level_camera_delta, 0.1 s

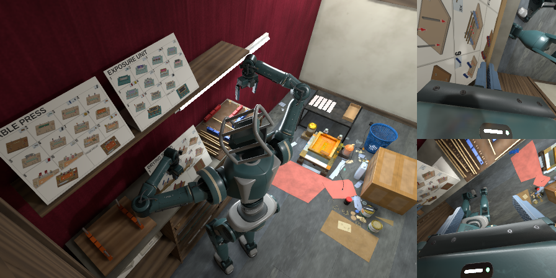R 202 932 1185, 0 100 0, 84 0 54, 110. L -207 1261 846, 0 100 0, 78 0 -63, 5. Base. Camera 1430, -1 74 67, 100 1 0

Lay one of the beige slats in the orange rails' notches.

R500500501500500500500 L500500500500500500495 B500500500
